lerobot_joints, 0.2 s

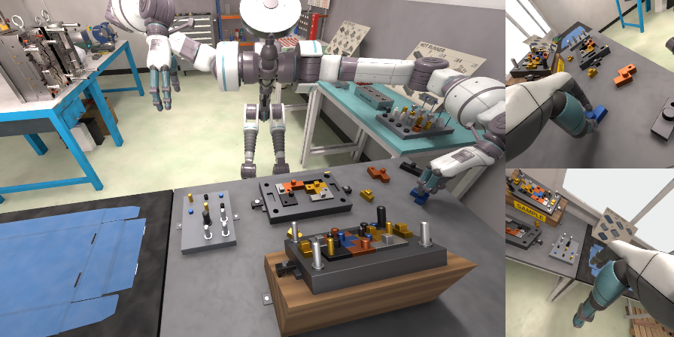R joints 47 117 17 130 102 -66 47, 551 -338 284, 0 0 -100, 100 0 0, 119, tips 21 -14 152, 30 130 154, 6 130 155. L joints 136 69 -101 77 131 -76 -74, 752 496 44, 1 -3 -100, -23 97 -3, 11, tips 22 -36 153, 23 -80 155, 9 -54 93. Torso joints 279. Base. Camera 1270 -65 573, -77 -1 -64, 0 100 -1
{"right_j1.pos": 47.2, "right_j2.pos": 116.8, "right_j3.pos": 16.5, "right_j4.pos": 129.9, "right_j5.pos": 101.8, "right_j6.pos": -66.0, "right_j7.pos": 47.3, "right_grip.pos": 100, "right_thumb_x.pos": 21.3, "right_thumb_y.pos": -13.5, "right_thumb_z.pos": 151.9, "right_index_x.pos": 30.0, "right_index_y.pos": 129.6, "right_index_z.pos": 153.6, "right_middle_x.pos": 5.7, "right_middle_y.pos": 130.2, "right_middle_z.pos": 154.5, "left_j1.pos": 136.1, "left_j2.pos": 68.9, "left_j3.pos": -100.7, "left_j4.pos": 77.1, "left_j5.pos": 130.9, "left_j6.pos": -76.3, "left_j7.pos": -73.5, "left_grip.pos": 9, "left_thumb_x.pos": 21.5, "left_thumb_y.pos": -35.8, "left_thumb_z.pos": 152.6, "left_index_x.pos": 23.4, "left_index_y.pos": -80.0, "left_index_z.pos": 154.6, "left_middle_x.pos": 8.9, "left_middle_y.pos": -54.4, "left_middle_z.pos": 92.7, "t1.pos": 279.0, "forward.pos": 0.0, "left.pos": 0.0, "turn_left.pos": 0.0}

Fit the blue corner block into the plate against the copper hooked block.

{"right_j1.pos": 47.2, "right_j2.pos": 116.8, "right_j3.pos": 16.6, "right_j4.pos": 129.9, "right_j5.pos": 101.8, "right_j6.pos": -66.0, "right_j7.pos": 47.3, "right_grip.pos": 100, "right_thumb_x.pos": 21.2, "right_thumb_y.pos": -13.5, "right_thumb_z.pos": 151.9, "right_index_x.pos": 30.0, "right_index_y.pos": 129.5, "right_index_z.pos": 153.6, "right_middle_x.pos": 5.7, "right_middle_y.pos": 130.2, "right_middle_z.pos": 154.5, "left_j1.pos": 135.8, "left_j2.pos": 68.9, "left_j3.pos": -100.7, "left_j4.pos": 77.1, "left_j5.pos": 130.9, "left_j6.pos": -76.1, "left_j7.pos": -73.7, "left_grip.pos": 9, "left_thumb_x.pos": 21.6, "left_thumb_y.pos": -36.2, "left_thumb_z.pos": 152.7, "left_index_x.pos": 23.3, "left_index_y.pos": -79.8, "left_index_z.pos": 154.5, "left_middle_x.pos": 8.7, "left_middle_y.pos": -54.4, "left_middle_z.pos": 92.1, "t1.pos": 279.1, "forward.pos": 0.0, "left.pos": 0.1, "turn_left.pos": 0.0}
